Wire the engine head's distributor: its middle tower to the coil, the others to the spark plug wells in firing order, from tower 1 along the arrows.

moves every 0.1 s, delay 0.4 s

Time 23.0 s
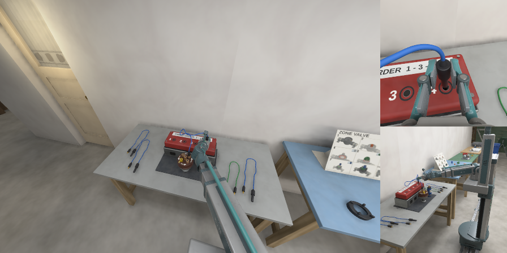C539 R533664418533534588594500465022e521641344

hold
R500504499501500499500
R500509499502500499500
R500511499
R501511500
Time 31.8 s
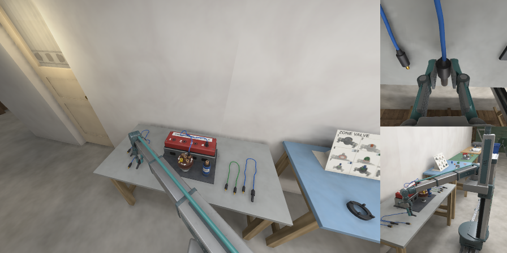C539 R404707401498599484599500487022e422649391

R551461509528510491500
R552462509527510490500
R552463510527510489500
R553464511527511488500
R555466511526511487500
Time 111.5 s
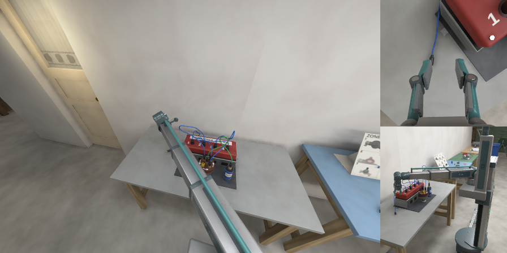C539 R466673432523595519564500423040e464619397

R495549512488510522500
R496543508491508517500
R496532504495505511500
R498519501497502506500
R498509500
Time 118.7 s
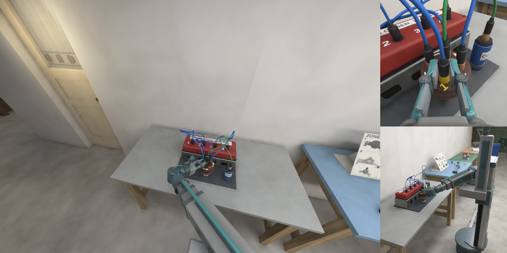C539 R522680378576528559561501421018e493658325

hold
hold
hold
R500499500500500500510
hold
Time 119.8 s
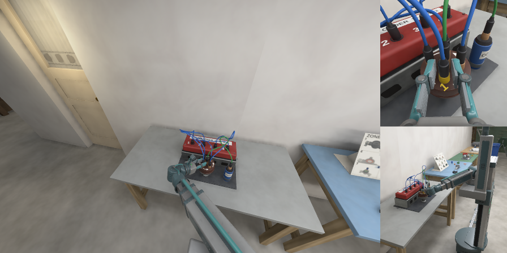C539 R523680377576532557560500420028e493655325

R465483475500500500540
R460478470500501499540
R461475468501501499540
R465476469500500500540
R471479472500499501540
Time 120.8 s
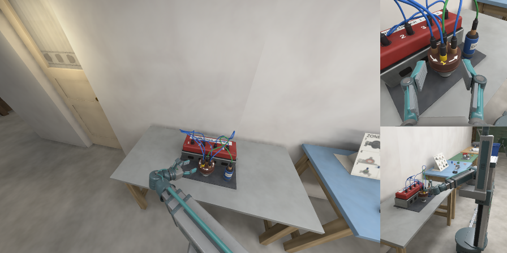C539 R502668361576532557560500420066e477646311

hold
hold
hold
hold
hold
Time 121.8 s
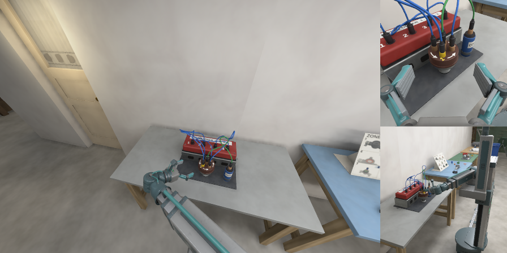C539 R499665357576532557560500420096e474644308

done
